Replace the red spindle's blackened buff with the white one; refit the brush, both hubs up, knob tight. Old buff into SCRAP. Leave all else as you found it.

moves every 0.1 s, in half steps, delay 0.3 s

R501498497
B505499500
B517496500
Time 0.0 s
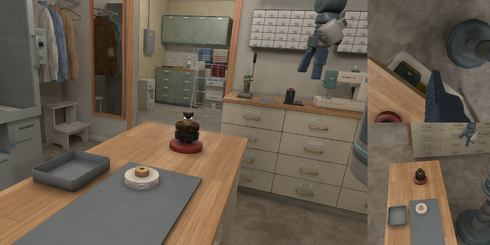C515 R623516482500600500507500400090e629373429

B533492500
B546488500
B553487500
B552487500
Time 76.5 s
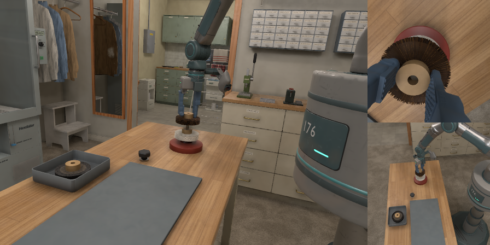C515 R515565498500600500597500524040e549424449

hold
hold
hold
R503498496
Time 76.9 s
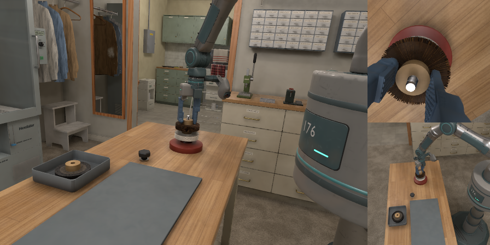C515 R515570498500600500597500524049e548429451

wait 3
R509482500
R513466500500502500500
R512444501
R503432496
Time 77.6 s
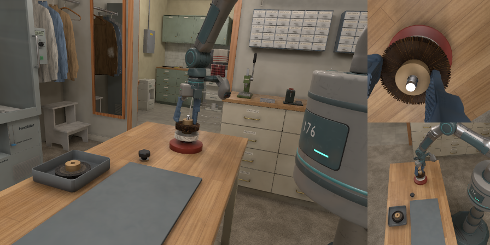C515 R515570498500600500597500524060e548429451

R486440485500496500500
R468462467499492498500
R451492448499486498500
R437510439500482500500
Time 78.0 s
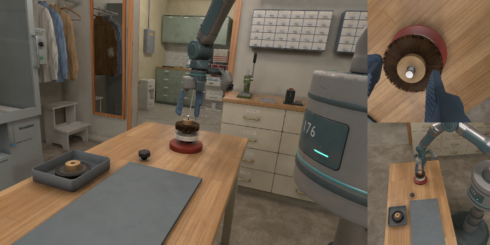C515 R516561498499600500597501523060e551422449

R432526433500482500500
R431534431501482502500
R432542433501482502500
R435546434500482500500
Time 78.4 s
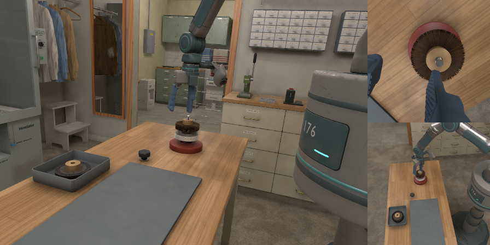C515 R507558489500600500595500531060e545419443

R436548438500482500500
R437552439499484503500
R443554443499486503500
R453554449501488502500
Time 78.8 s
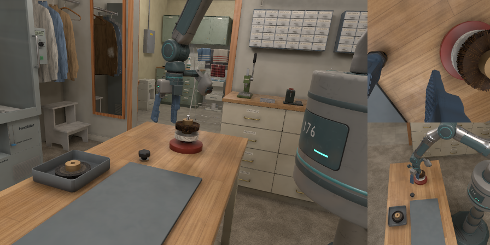C515 R493567476501600500590499543060e534426436

R467544465501490502500
R481532480
R494514492
hold
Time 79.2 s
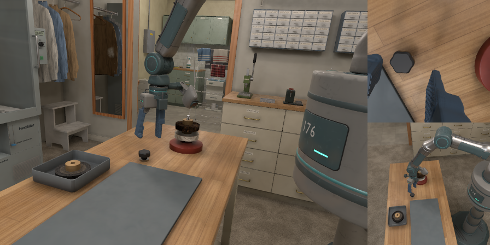C515 R480578465500600500585499552060e525436431

hold
R501516497500498500500
R501536497
R501546497
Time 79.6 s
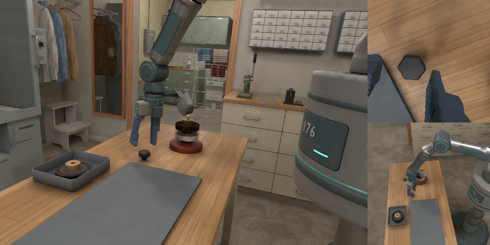C515 R478583463500600500584500554060e523441429

R499538498
R497530495
R496522491
R495510494
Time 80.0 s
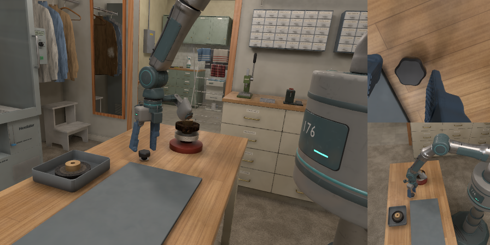C515 R477589462500600500584500555060e522446430

hold
hold
R502496499500498500470
hold
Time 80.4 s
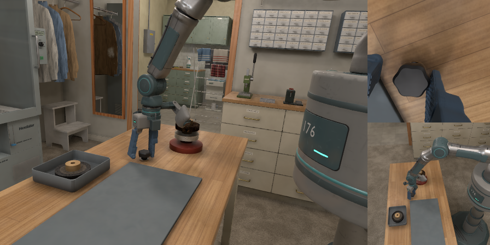C515 R476594462500600500584500555060e521452429

hold
hold
hold
hold
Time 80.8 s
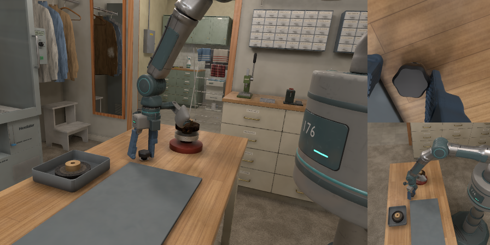C515 R476594462500600500583500555054e521452429

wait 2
R501478497
R504456500
R517428512
R534414528500504500500
R549412545500508500500
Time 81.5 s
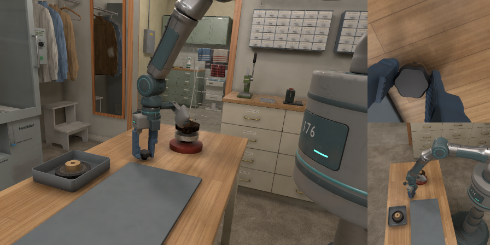C515 R476593462500600500583500555040e521451429

R561418557500510500500
R568428563499510498500
R572432565499512498500
R574438566499514498500
